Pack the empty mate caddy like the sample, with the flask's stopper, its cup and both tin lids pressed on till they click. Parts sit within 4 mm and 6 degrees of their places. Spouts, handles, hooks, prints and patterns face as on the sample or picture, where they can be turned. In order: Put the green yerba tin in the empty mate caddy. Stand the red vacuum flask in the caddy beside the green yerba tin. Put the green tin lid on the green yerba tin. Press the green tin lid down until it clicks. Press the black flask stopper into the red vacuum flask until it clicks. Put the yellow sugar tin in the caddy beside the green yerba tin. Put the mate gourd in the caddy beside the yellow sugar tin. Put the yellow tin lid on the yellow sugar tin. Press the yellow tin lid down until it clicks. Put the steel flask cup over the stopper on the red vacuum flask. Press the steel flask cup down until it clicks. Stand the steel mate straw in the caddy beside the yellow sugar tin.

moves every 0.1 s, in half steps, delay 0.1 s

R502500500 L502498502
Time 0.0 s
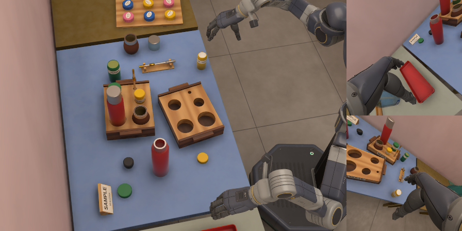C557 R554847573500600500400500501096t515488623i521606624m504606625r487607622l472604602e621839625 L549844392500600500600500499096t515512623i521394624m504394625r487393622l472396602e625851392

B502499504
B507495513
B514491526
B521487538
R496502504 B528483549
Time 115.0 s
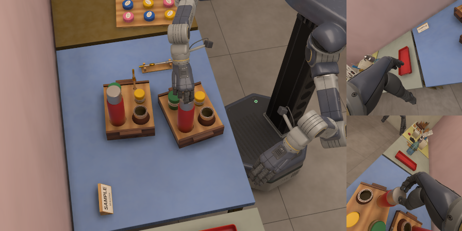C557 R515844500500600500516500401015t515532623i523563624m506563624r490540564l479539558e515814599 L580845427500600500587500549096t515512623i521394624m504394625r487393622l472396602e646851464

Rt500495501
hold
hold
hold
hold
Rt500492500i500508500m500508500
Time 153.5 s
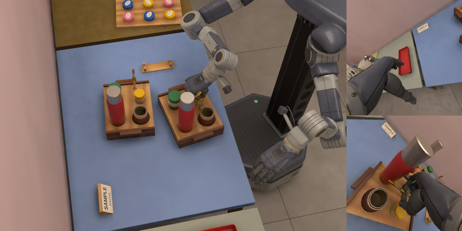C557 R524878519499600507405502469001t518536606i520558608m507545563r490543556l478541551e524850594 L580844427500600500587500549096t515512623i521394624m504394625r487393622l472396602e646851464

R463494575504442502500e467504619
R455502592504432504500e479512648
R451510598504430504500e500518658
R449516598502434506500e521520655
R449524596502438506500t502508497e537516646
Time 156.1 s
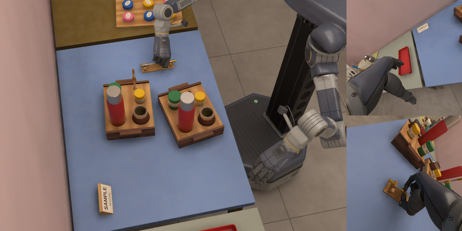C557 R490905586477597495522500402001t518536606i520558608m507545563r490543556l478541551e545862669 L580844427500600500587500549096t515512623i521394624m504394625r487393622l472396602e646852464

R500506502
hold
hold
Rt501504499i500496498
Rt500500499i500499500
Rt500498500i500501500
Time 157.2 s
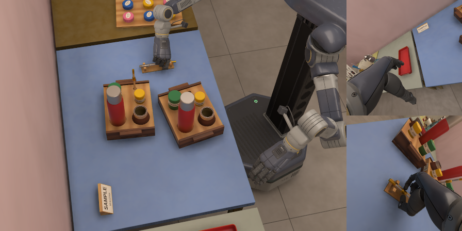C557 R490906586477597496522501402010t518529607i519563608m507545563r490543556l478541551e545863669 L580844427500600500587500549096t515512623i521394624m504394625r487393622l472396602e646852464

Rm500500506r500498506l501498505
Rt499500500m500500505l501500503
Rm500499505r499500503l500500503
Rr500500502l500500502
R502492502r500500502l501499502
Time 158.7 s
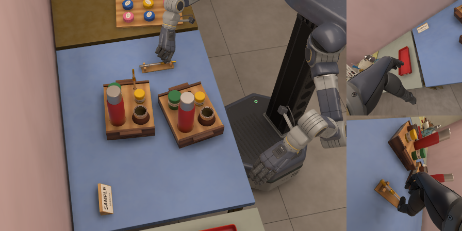C557 R490893586456589490522500403014t517526607i517567608m507543574r490541566l479539560e552862674 L580844427500600500587500549096t515512623i521394624m504394625r487393622l472396602e646851464

Rt501500501i500501502
Rt501494508i498509510
Rt500481516i497523516
Rt499470515i498530513
Rt500472508i500523505
Rt499481500i502511499
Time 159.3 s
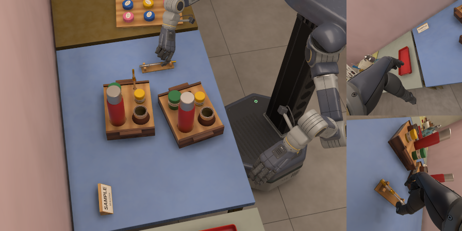C557 R490893586455589490522501403046t517507623i514592625m507543574r490541566l479539560e552862674 L580844427500600500587500549096t515512623i521394624m504394625r487393622l472396602e646851464

Rt498491498i501506498
Ri500504499
hold
hold
R507496489498502504500t500505501i500499500
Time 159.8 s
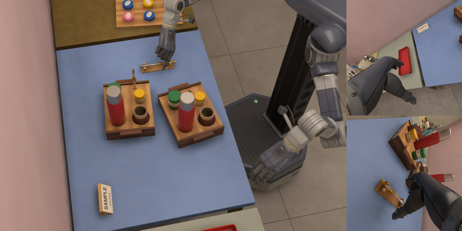C557 R490893586455589490522501403071t515488623i515605624m507543574r490541566l479539560e552862674 L580844427500600500587500549096t515512623i521394624m504394625r487393622l472396602e646851464

R512494475498504506500t500515502i500490502
R521496454497508510500t500516501i500483501
R527498436497512516500t500513500i500485501
R530500438497512520500t500510500i500488500
R527502454496510522500t500514500i500488500
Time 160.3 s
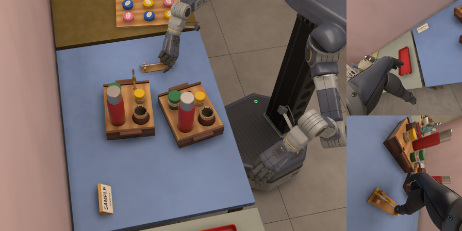C557 R494893577448585492516501401047t515505625i515589625m507543574r490541566l479539560e551866670 L580844427500600500587500549096t515512623i521394624m504394625r487393622l472396602e646851464

R517504485496506524500t500515500i500488500
R507504516496500524500i500488500
R496504548496494522500t500509500i500493500e554486546
R487504569495488520500t500501500i500495500e549456571
R485504571497488516500t500503500i500496500e537444567
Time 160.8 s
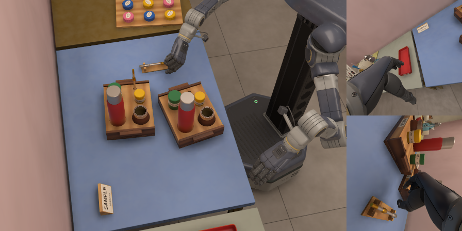C557 R496893575431572490514500401020t515522625i515572626m507543574r490541566l479539560e562871671 L580844427500600500587500549096t515512623i521394624m504394625r487393622l472396602e646851464

R486506559499492510500t500502499i500496499e522448551
R493510535t501508498i501492498m500500498r500500499l500500498e508468527
R497512514t500502500i500497500m499500500r500499500l500499500
R500508502t500506499i500494499m500500499r500500499l500500499
Rt499497501i499503501m500500501r500500501l500500501
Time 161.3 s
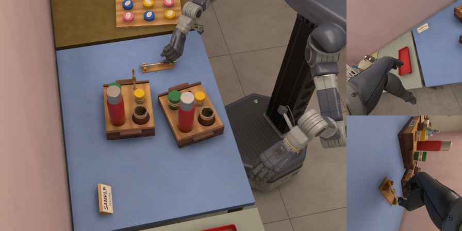C557 R493895587426565485520500402011t516528623i516564624m506543573r490540565l479539559e568861683 L580844427500600500587500549096t515512623i521394624m504394625r487393622l472396602e646851464

hold
hold
Rt500499500i500502500
hold
R502500500
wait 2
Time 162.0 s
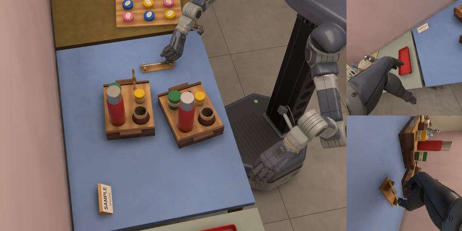C557 R493896587426566485520500402015t515526624i515568625m506543574r490540566l479539560e568862683 L580844427500600500587500549096t515512623i521394624m504394625r487393622l472396602e646851464

hold
R502514502t500505500i500496500
R502528502
R500532502i500496500
R500530502t500504500i500496500
R500518502i500496500
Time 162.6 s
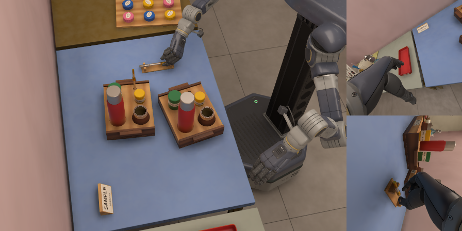C557 R493901587426566485520500402008t515531624i515564625m506543574r490540566l479539560e569863682 L580844427500600500587500549096t515512623i521394624m504394625r487393622l472396602e646851464

Rt500504500i500495500
Rt500504500i501495500
Rt500504500i501495500
Rt500503499i500496499
Rt501508497i501491497m500500498r500500498l500500498
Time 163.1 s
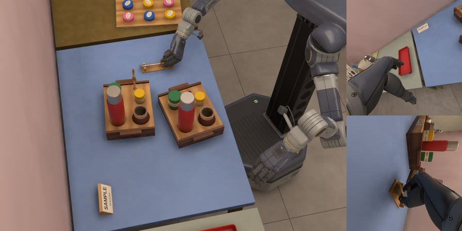C557 R493903587426566485520500402002t515534625i516559626m506543574r490540566l479539560e569863682 L580844427500600500587500549096t515512623i521394624m504394625r487393622l472396602e646851464

R502498502t502514495i503486494m500500497r500500497
R502488502t502515494i503486494m500500497r500500497l501500497
R502480502500500498500t501516495i502485495m500500497r500500497
R504480500501504492500t502515495m500500497r500500497l501501497
R508482493503508484500i502485494m500500497r500500497
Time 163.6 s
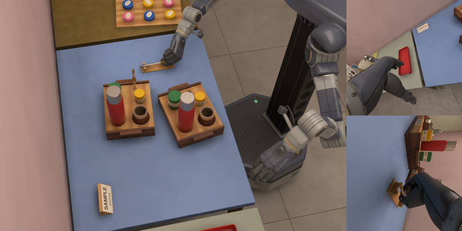C557 R493901587426566485520500402000t515536624i517558625m506543570r490540563l479539557e569862682 L580844427500600500587500549096t515512623i521394624m504394625r487393622l472396602e646851464

R518474479504514468500m500500497r500500497l500500498
R528460466506520449500m500500497r500500497l500500498
R533444453505526437500
R534432441501530434500m500500497r500501498l500501498e375468441
R531428436497532434500e383458436
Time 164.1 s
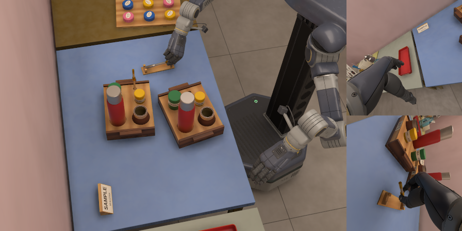C557 R499892580454589497504499400000t515536624i516558625m507544566r491540558l479540553e554864674 L580844427500600500587500549096t515512623i521394624m504394625r487393622l472396602e646851464

R529426434495534434500e401458431
R531426432491536436500m500501499r499501499l500501499e423466433
R531430432485536439500e445478440
R529436432480538441500e466494448
R529444432478540441500r500502499e481508453
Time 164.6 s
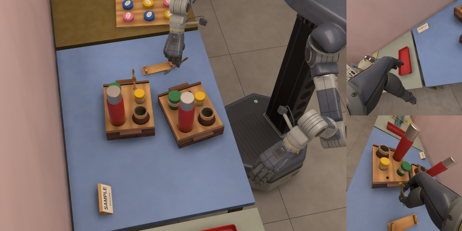C557 R510873561513599496472500404000t515536624i516558625m507544563r490542556l478541551e529854657 L580844427500600500587500549096t515512623i521394624m504394625r487393622l472396602e646851464

R531456436474540444500e500526466
R532470444470538450500e516542479
R525486462475530462500
R515502481482522475500
R506514496489512489500
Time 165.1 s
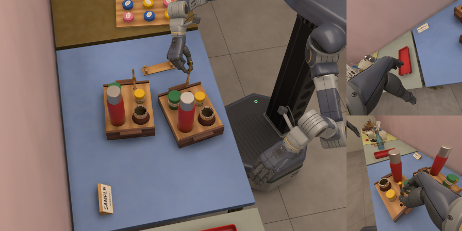C557 R519862544550579464442500419000t515536624i516558625m507545563r490543556l478542551e530861649 L580844427500600500587500549096t515512623i521394624m504394625r487393622l472396602e646852464

R504520502
R502514502500500500500
hold
hold
hold
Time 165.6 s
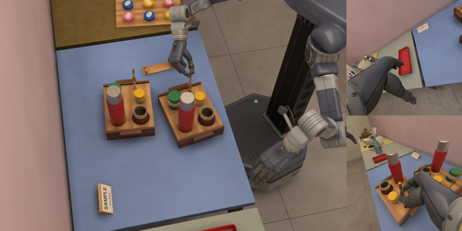C557 R520866543552574458437500422000t515536624i516558625m507545563r490543556l478542551e534866649 L580844427500600500587500549096t515512623i521394624m504394625r487393622l472396602e646851464

hold
hold
R500498504
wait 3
R502504502
R502510500
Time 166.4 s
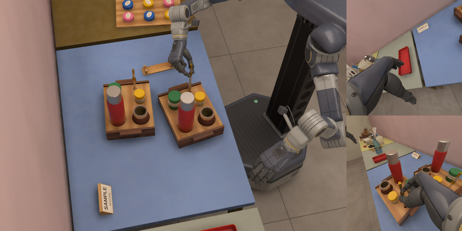C557 R520866543552574458437500422000t515536624i516558625m507545563r490543556l478542551e534866649 L580844427500600500587500549096t515512623i521394624m504394625r487393622l472396602e646852464

R502512500498502502500
R502512502
Rt503515495
hold
hold
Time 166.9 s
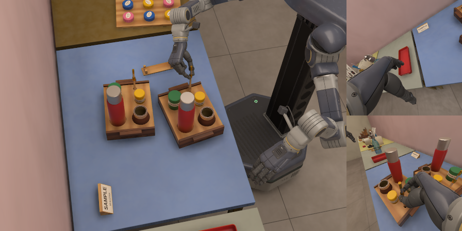C557 R520868543551574457437499423000t515536624i516558625m507545563r490543556l478542551e536868649 L580844427500600500587500549096t515512623i521394624m504394625r487393622l472396602e646852464

R502506502
R502512502
R502514502
R502512502
R500508502
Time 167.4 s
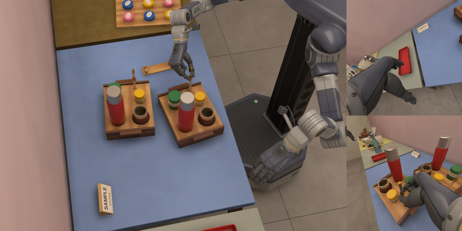C557 R520871543551574457437499422000t516536624i516558625m507545563r490543556l478542551e537870649 L580844427500600500587500549096t515512623i521394624m504394625r487393622l472396602e646852464

R500502502
hold
hold
R502506502
R500516502
R500524502
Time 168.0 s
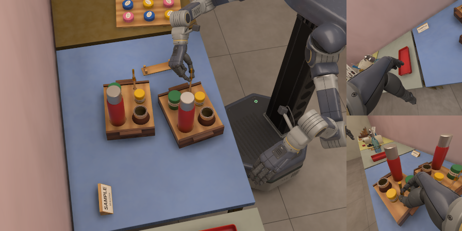C557 R520873542551574457437499422000t516536624i516558625m507545563r490543556l478542551e538871649 L580844427500600500587500549096t515512623i521394624m504394625r487393622l472396602e646851464

R500526502e514510503
R502524502e512508505
R502520502e510508503
hold
R500502502
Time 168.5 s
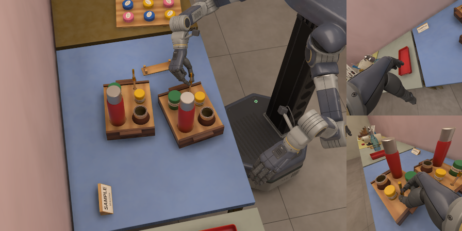C557 R520879542551574457437499423000t516536624i516558625m507545563r490543556l478542551e542873650 L580844427500600500587500549096t515512623i521394624m504394625r487393622l472396602e646851464

hold
hold
Rt502512496i501489496
Rt501504499i501496499
Rt500499500i500501500
Rt500498500i500502500
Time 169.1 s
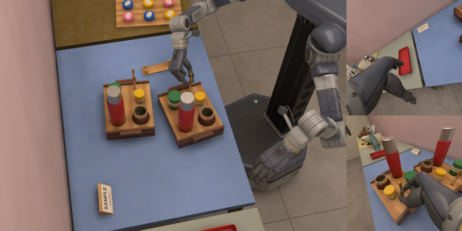C557 R520879542551574457437499423002t516535624i516558625m507545563r490543556l478542551e542873650 L580844427500600500587500549096t515512623i521394624m504394625r487393622l472396602e646851464

Rt500497500i500503500
Rt500496500i500504500
Rt500490500i500510500m500501503r500498504l500499504
Ri499509500m500499504l500499503
Rm500498508r500498506l501498506
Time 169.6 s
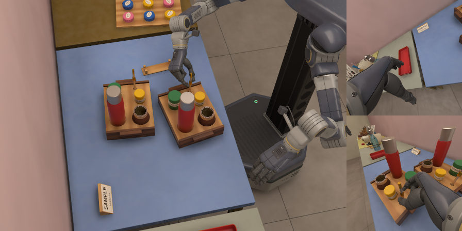C557 R520879542551574457437499423014t516527624i516567625m507545565r490542558l478541553e542873650 L580844427500600500587500549096t515512623i521394624m504394625r487393622l472396602e646851464

Rm500499508l500499503
Rt500499500i500501500r500500504l500500503
Rr500500502l500500502
R500498504r500500502
R496490506r500500502
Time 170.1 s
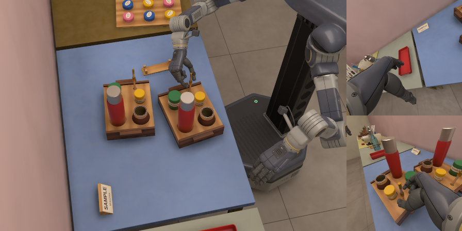C557 R520879542551574457437499423019t515523624i515571626m507544573r490541564l478540558e542873650 L580844427500600500587500549096t515512623i521394624m504394625r487393622l472396602e646851464

R491476511m499500501l501500501
R483462515r500499501
R473450520
R459440517
R449436512e454450497
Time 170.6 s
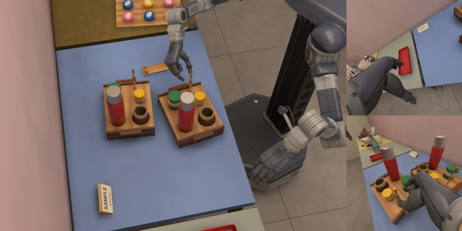C557 R515870546551575457437499423020t515523624i515571626m506544574r490540566l479539559e538870651 L580844427500600500587500549096t515512623i521394624m504394625r487393622l472396602e646851464

R448440504e453450491
R454452497e463460487
R467472494e477474488
R480488497
R492496501
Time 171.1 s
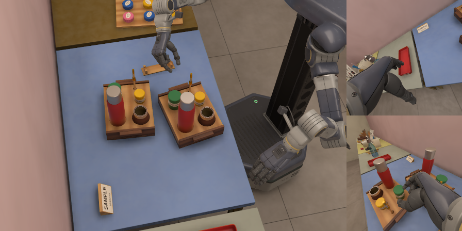C557 R503858545551574457437499422020t515523624i515571626m506544574r490540566l479539559e527858648 L580844427500600500587500549096t515512623i521394624m504394625r487393622l472396602e646851464

hold
hold
R508488495505500508500t500491500i500508500
R517476489513500519500t500488500i500511500
R544470473529500534500
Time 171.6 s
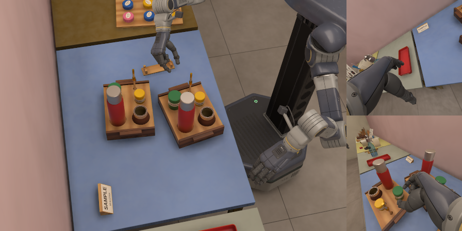C557 R503856545548578459437499422026t515518624i516576626m506544574r490540566l479539559e526857648 L580844427500600500587500549096t515512623i521394624m504394625r487393622l472396602e646851464

R571474457540498549500
R590494447546496557500
R596520447549494561500e452392393
R589548451544494559500e469408378
R571570461538494553500
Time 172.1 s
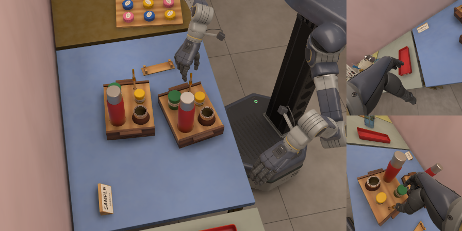C557 R522857534504600497440500420037t515511624i515582626m506544574r490540566l479539559e513833632 L580844427500600500587500549096t515512623i521394624m504394625r487393622l472396602e646851464

R548582474529496540500
R527582486518496527500
R512564497509498513500e509514463
R504538502502500506500
R500516502
